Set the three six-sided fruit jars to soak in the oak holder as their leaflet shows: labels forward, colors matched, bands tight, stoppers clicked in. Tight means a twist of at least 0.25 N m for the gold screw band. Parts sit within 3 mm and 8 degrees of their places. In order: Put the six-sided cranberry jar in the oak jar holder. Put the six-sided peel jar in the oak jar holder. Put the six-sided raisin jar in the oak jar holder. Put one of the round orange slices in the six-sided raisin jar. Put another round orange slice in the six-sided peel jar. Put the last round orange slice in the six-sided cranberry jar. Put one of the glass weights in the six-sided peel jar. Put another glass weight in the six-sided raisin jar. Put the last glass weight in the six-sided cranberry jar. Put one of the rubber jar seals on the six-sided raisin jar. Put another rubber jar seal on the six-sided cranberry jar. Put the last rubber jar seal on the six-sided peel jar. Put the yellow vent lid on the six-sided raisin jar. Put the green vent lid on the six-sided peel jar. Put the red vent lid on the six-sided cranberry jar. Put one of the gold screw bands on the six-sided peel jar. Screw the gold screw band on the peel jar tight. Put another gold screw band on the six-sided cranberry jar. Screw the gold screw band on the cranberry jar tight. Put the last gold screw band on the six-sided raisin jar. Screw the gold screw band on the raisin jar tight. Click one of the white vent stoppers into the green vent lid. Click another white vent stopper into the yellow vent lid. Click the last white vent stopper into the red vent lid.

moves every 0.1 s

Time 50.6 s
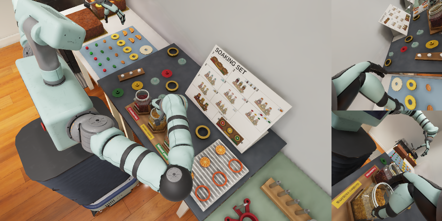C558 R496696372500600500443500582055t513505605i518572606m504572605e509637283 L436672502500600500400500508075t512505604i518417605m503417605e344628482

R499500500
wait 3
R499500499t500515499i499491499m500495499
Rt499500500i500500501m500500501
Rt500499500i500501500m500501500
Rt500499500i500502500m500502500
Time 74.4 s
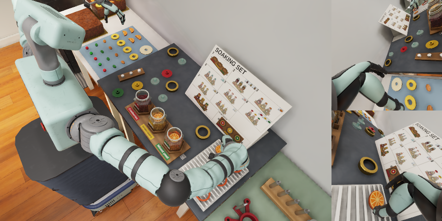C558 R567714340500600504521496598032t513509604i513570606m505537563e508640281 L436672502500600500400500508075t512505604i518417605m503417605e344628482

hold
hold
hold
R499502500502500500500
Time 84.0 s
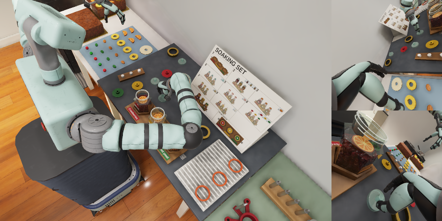C558 R502716413500600500431500572014t513520604i513558605m505536562e523659327 L436672502500600500400500508075t512505604i518417605m503417605e343628482

R500504499
hold
R499500499
Rt500502500i500498500
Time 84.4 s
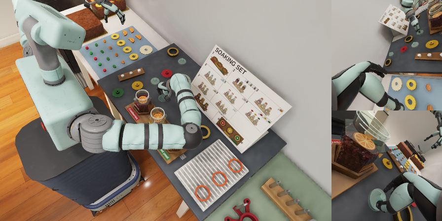C558 R502717413500600500431500572014t513520604i513558605m505536562e523659327 L436672502500600500400500508075t512505604i518417605m503417605e343628482

Rt500504500i500496500
hold
Rt500504500i500496500
Rt500503500i500496500
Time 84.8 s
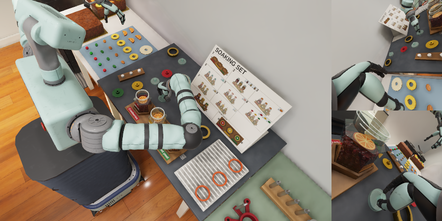C558 R501717413500600500431500572008t513525604i513554605m505536562e523660327 L436672502500600500400500508075t512505604i518417605m503417605e343628482

Rt500503500i500496500
Rt500503500i500496500
Rt500499500i500498500
Rt500503499i501496499m500500499
Rt500507498i501492497m500500497
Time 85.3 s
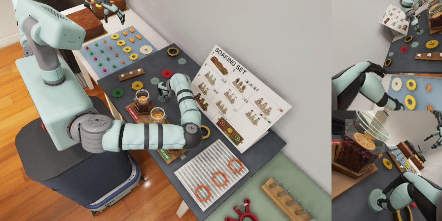C558 R501717413500600500431500572006t513526604i513551605m505537562e523659327 L436672502500600500400500508075t512505604i518417605m503417605e343628482

R500498499t501511497i502490497
R500495499m500500497
R500490498t501511497m500500497
R499484498
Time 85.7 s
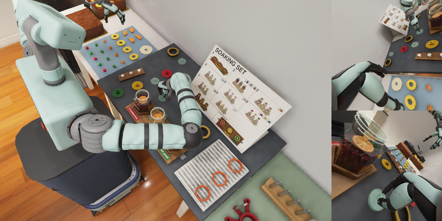C558 R502715413500600500431500572004t513527604i514550605m505537558e523659327 L436672502500600500400500508075t512505604i518417605m503417605e343628482

R499478497i501490496m500500497
R501474490500501500500t501508498i501492497
R503471483500503500500t501509498i501491497m500500497
R504468475500504500500t501510497i501490497
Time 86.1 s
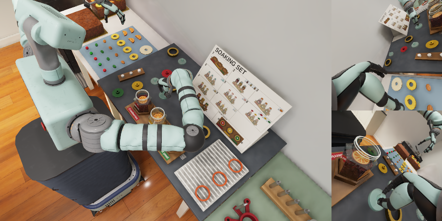C558 R503704408501600500433500574004t513527604i514550605m506537555e524652322 L436673502500600500400500508075t512505604i518417605m503417605e343628482

R505466469500504500500m500500498
R506465466500504501500m500501498e493476466
R507464464499504501500
R507466462499505500500
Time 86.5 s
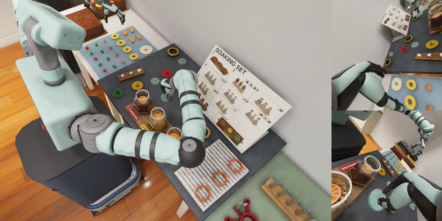C558 R505689393501600500438500579004t513527604i513551605m506538553e520642306 L436672502500600500400500508075t512505604i518417605m503417605e343628482

R507470460500505500500
R508481455500506501500
R509492451499506501500
R509497449499506501500
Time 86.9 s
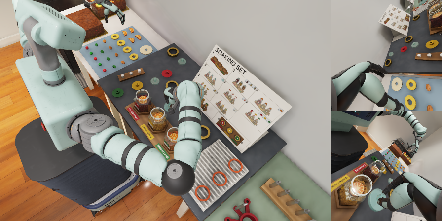C558 R509682374501600501446500584004t513527604i513551605m506538553e510635286 L436672502500600500400500508075t512505604i518417605m503417605e344628482

R509498450499507501500
R509498453499507500500
R508499456499505500500
R507501463499504501500
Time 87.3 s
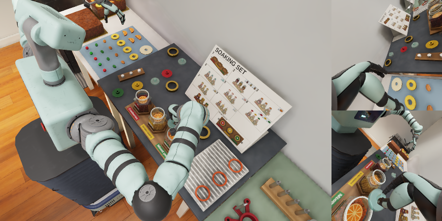C558 R513682354501600501454500589004t513527604i513551605m506538553e495629271 L436672502500600500400500508075t512505604i518417605m503417605e344628482

R505502472500504501500
R503505482500503500500
R502506490
R500504495
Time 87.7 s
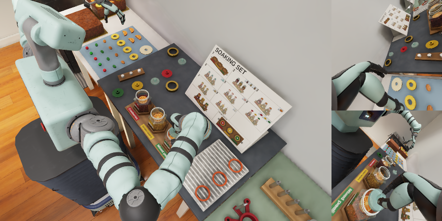C558 R514685347500600501457499590004t513527604i513551605m506538553e488626267 L436672502500600500400500508075t512505604i518417605m503417605e344628482

R499500498499500500500
hold
hold
R499501500
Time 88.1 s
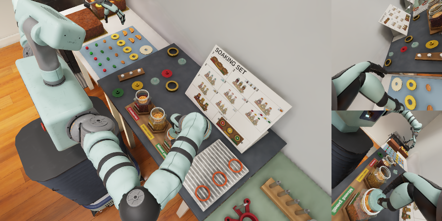C558 R514685347500600500457500590004t513527604i513551605m506538553e488626267 L436672502500600500400500508075t512505604i518417605m503417605e344628482

R498505500
R498510500
R499514499
R499517499
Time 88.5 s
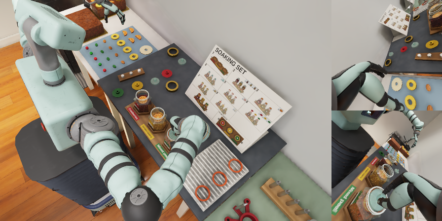C558 R514690347500600500457500590004t513527604i513551605m506538553e489627268 L436672502500600500400500508075t512505604i518417605m503417605e344628482

R499517499
R499513500
R499508499t501507498i501492498
R499504499t500502499i500497499
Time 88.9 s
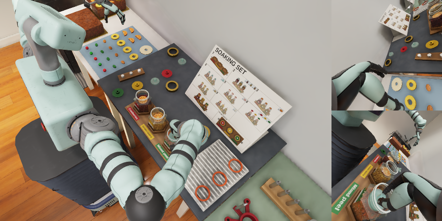C558 R514696347500600500457500590005t513527604i513551606m506538553e491628268 L436672502500600500400500508075t512505604i518417605m503417605e344628482

R499501500t500499500i500501500
Rt500499500i500501500
Rt500499500i500502500
Rt500498500i500502500
Rt500497500i500503500
